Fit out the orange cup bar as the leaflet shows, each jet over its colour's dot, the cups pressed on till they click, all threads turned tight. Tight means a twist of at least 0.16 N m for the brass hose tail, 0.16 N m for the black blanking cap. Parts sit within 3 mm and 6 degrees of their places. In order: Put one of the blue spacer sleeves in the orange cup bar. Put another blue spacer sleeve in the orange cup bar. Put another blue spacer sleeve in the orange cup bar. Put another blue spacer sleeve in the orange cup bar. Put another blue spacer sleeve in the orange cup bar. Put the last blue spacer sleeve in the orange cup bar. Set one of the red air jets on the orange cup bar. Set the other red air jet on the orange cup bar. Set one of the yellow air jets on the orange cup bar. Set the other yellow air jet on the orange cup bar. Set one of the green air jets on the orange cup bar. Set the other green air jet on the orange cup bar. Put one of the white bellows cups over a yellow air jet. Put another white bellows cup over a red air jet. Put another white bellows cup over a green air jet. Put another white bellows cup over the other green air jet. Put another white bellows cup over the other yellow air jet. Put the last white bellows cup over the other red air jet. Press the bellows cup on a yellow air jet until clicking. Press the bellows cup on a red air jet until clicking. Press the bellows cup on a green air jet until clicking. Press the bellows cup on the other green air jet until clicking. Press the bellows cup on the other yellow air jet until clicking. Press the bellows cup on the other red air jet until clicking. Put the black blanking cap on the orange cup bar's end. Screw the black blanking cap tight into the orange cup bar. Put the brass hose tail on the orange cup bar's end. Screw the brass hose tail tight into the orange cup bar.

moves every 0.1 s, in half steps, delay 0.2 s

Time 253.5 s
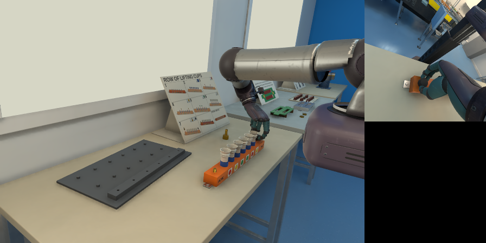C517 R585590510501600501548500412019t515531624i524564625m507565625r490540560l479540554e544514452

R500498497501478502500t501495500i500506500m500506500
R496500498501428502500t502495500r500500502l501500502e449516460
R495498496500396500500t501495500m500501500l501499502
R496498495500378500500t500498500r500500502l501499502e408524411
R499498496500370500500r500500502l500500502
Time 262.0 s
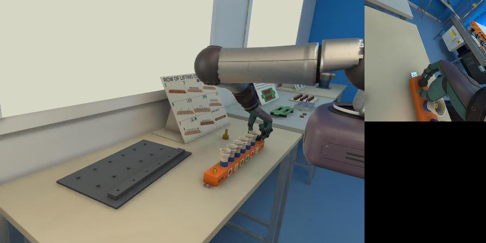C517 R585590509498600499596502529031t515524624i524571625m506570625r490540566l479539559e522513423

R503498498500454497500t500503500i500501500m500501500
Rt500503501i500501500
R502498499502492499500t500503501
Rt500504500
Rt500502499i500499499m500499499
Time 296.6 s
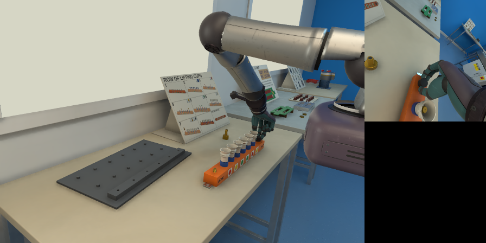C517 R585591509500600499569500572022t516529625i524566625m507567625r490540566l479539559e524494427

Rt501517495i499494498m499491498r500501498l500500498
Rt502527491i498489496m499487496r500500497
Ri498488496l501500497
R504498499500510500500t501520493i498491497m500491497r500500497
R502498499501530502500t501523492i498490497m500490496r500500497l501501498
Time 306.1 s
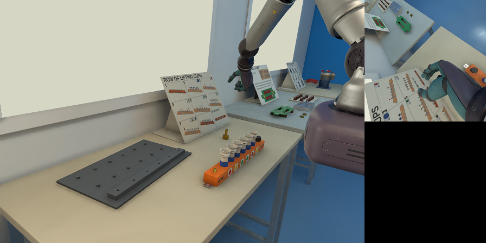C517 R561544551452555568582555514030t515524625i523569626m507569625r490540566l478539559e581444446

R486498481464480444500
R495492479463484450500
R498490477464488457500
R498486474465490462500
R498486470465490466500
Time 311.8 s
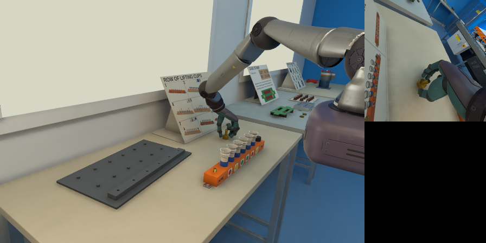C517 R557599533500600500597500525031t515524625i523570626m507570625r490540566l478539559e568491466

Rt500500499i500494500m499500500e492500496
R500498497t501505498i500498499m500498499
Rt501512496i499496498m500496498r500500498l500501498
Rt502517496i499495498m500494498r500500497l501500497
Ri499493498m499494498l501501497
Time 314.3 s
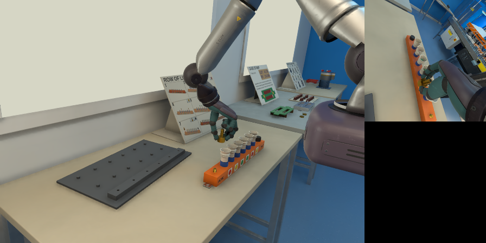C517 R539576460500600500597500526019t515530624i523564625m506565625r490543556l478542551e556449437

R476518389499500498500
R485556425
R493578460
R499572486
R502550496
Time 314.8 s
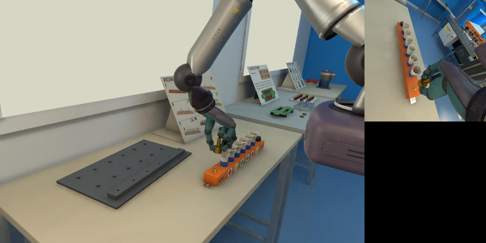C517 R533577435500600500597500526019t515530624i523564625m506565625r490543556l478542551e548448429

hold
R503508500
hold
hold
hold
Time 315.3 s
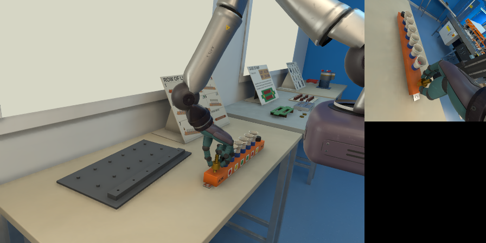C517 R532587434500600500597500526019t515530624i523564625m506565625r490543556l478542551e543456430

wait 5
R502500503
hold
hold
R503498500
hold
hold
hold
R500500500
R500502500
R500504500
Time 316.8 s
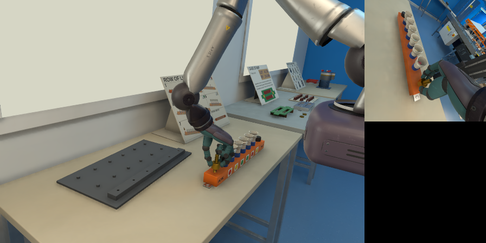C517 R532587434500600500597500526019t515530624i523564625m506565625r490543556l478542551e543456431

R501506502
R503508500
R503510500
R503510500
hold
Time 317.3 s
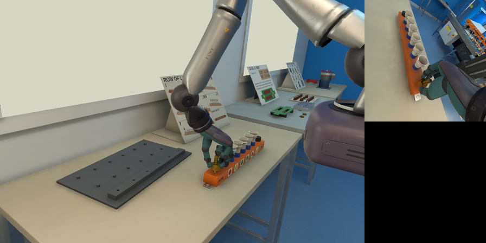C517 R532589434500600500597500526019t515530624i523564625m506565625r490543556l478542551e542457431

R502504499
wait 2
R502500499500522500500t500519494i499491498m500490496
R502498499500546500500t501525491i499488497m500487495
R503498500500582500500t502526490i499487496m499487494e529520550
R503500500500608500500e563536593
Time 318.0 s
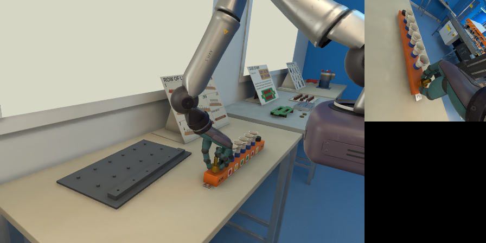C517 R532590434500600500597500523019t515530624i523564625m506565625r490543556l478542551e541458431

R503500500500624500500m499486494e600552627
R503500500498630501500e631566642
R503498500500632503500e655572635
R503498500501632502500e673578619
R503498500500634500500e686584599
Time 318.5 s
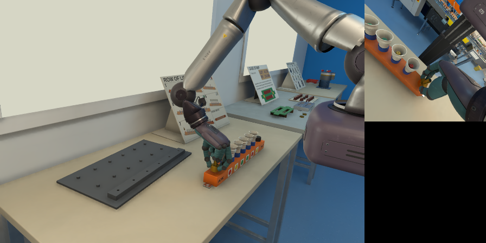C517 R532590434500600500588500452018t514531624i525563625m506565624r490543556l478542551e555466450

R503498500498634501500e690582574
R502498499498634501500e684572549
R503498498501630502500t502520493i498491497m500490496e660542522
R500498497500612500500t501507498i499497499m500496499e628520506
R500498497500584500500t500499500i500501500m500501500e588508498
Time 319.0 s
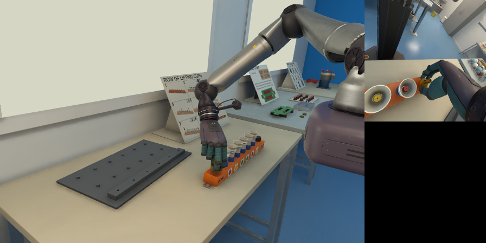C517 R532590435500600500511500401018t514531624i525563625m506565624r490543556l478542551e592482470

R500498500498530501500t500497500i500503500m500503500
R500500500501478502500t501495500i500505500m500505500
R498500501501426502500t501494500i500506500m500506500r500498503l501498502
R499500498500392500500t501496500i499505500m500503500r500499503l500499503
R499500498500370500500i499502500m500500501r500498506l501498505
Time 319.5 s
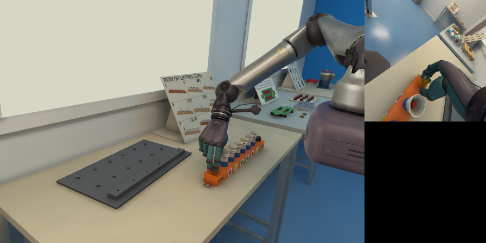C517 R532590435500600500464500407025t514527624i525566625m507568625r490543556l478542551e609486471

R499498498499362498500m500498500r500499504l500499504
R499498498502360499500
R498498497502360499500r500500502l500500502e370490474
R499498496502360499500r500500502
R499498496500360497500r500500502l501500502
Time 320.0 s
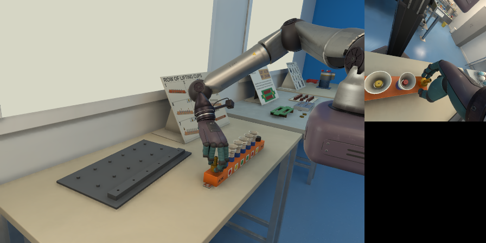C517 R532590435499600500549500413032t514523624i524571625m507570625r490541562l478539557e588490471

R502498496500362497500r500500502
R502498496502366499500t501504500i500496500m500496500r500499502l501500502
R503498498502384499500
R502498496502412499500t500504500i500496500m500496500
R502498499502466499500t500504500i500496500m500496500
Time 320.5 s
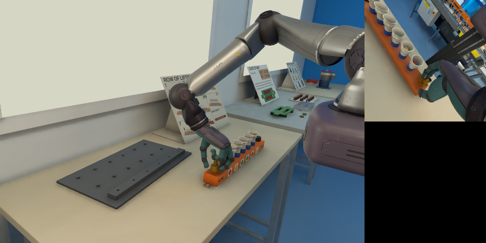C517 R532590434500600499600500494031t515524624i524570625m507569625r490541565l479539559e567486464

R500498500500520500500i500501500m500501500
R500500503500574500500t500503500i500501500m500501500e529520519
R500500503500610500500t500503499i500497499m500497499
R501500502500630500500t501514496i499491498m499491497r500501498l500500498
R504498502500636500500t503523491i498486496m499487495r500500497e583524536
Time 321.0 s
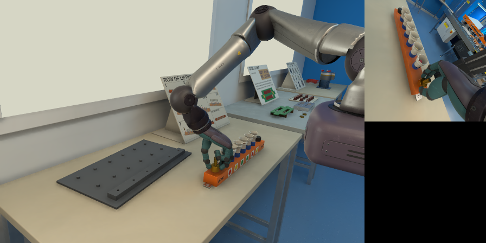C517 R532590434500600500599500513024t515529624i524568625m507567625r490540566l479539560e564484462

R504498502500640500500t504526490i498486496m499486495r500500497l500500497
R504498502498640501500r500500497
R504498502498640501500r500500497l501501498
R504498499498638501500r500500497l501501498
R504498499500638500500r500500497l501501498
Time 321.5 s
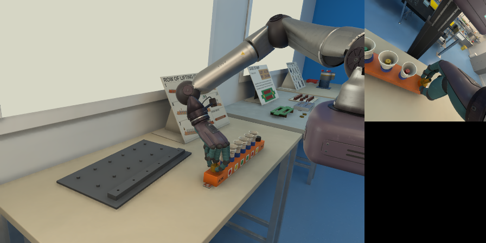C517 R532590435500600500568500426018t514531624i524565625m506564625r490540562l479540557e580489469

R504498499500636500500t503519493i498490497m500491496
R503498498500618500500t501507498i499497499m500497499r500500501l500500501
R503498498500592503500t500499500i500501500m500501500
R502498496500550503500t500497500i500503500m500503500
R502498499501514502500t500496500i500505500m500505500
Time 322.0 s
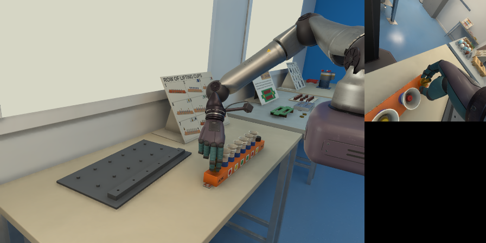C517 R532590435501600500477500403019t514531624i524565625m506565625r490540559l479541555e604485471

R500498497500488500500
R502498499500478500500t500497500i500501500m500502500
R502498499500476500500t501498500r500500502l500500501
R502500499500470500500t501498500l500500502
R500500497500440500500i500501500m500501500r500500502
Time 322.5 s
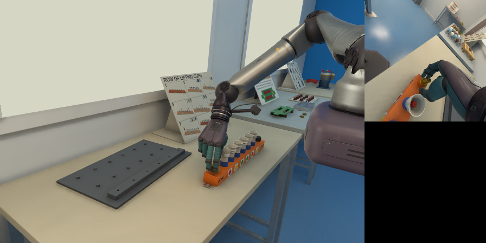C517 R532590435500600500464500407029t514525624i524570625m506570625r490540561l479540556e607484471

R499500498500404500500i500501500r500500502
R497498500500378500500r500500502l500499501
R498498497500366500500r500500502
R498498497502362499500r500500502l500499501
R499498496502360499500
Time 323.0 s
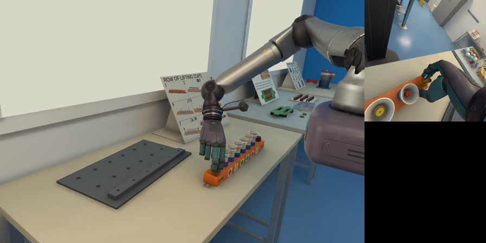C517 R532590435499600500511500401031t515524624i524570625m506571625r490540564l479540558e597488472

R499498496502360499500l500500501
R500498497502360499500t500499501e399492467
R500498497502360499500
R500498497502364499500t500504500i500496500m501495500
R502498496502384499500t501505500
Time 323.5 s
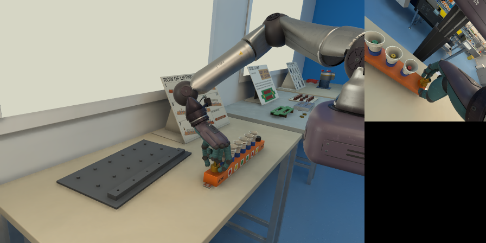C517 R532590434499600500590500456032t515524624i524570625m506571625r490540566l478539559e573488467

R502498496502410499500t500505500i500496500m500495500
R503500498500444500500t500504500i500496500m500501500
Rt500504500i500501500m500501500
Rt500499500i499500500m500499500
Rt501509497i499495499m500494498r500500499l501500499
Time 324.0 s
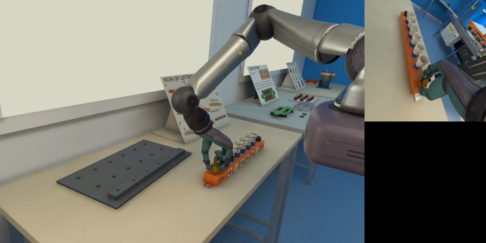C517 R532590434500600500595500531023t515528624i524567625m506567626r490540566l478539559e562483461

Rt501517495i499491498m499490497r500500497l501500497
R502498499t502520493i499490497m499490496
R502498499500512500500t502520493i499490497m500490496r500500497e508510507
R500498500500534500500t502521493i499490497r500500497l500500498
R501498502500566500500m500490496l500500498
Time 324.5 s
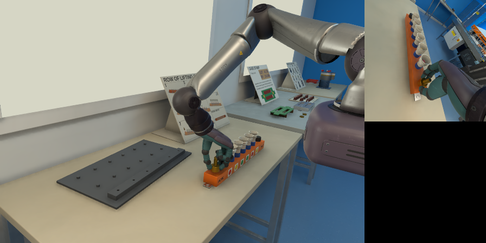C517 R532590434500600500594500535020t515531624i523565625m506565625r491540563l479539557e562483461

R501498502500598500500t502521493i498489497m499489496r500500497l501501498
R501498502500622500500r500500497l501501498
R501498502500634500500t503522492l500501498
R503498500500638500500t503523492r499501497l500500498e593522536
R504498502500638500500i498488496m500488495l500500498
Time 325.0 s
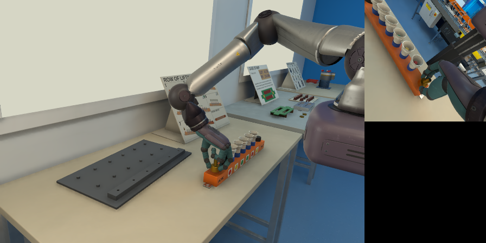C517 R532590434500600500597500477019t515531624i524565625m506565625r491540559l479540554e567487465

R504498502498638501500t503524491l500501498
R503498500498638501500t503526490i498487496m499487495r500501499
R504498499498638501500m499487495r500502499
R504498499500638500500
R503498498500626500500t502514496i499493498m500493498r500501500
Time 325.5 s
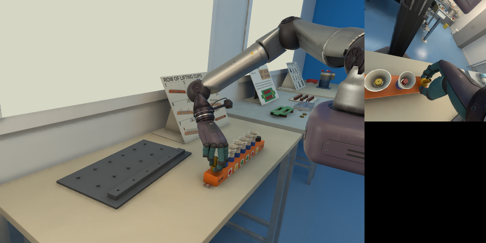C517 R532590435500600500533500406019t515531624i523565625m506565625r490541556l478541551e588489471

R503498498500604500500t500499500i501500500m501500500r500499500
Rt500498500i500502500m500502500
R502498499500506503500t500496500i500504500m500504500r500499500
R500500500501452502500i499504500m500504500
R499500498500406500500
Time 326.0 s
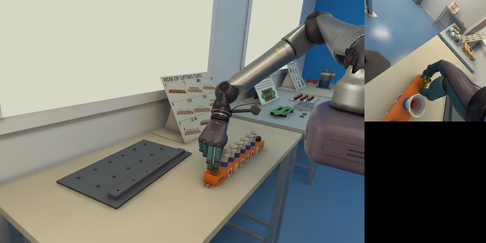C517 R532590435500600500460500408023t514528624i524566625m506567625r490541556l478542551e608484471

R498500497500378500500t500497500i500501500r500498503l501498502
R498498497500366500500r500499506l500498505
R499498498500362500500r500499505l500499504
R499498498502360499500l500499503
R498498497502360499500i500501500r500501504l500500502
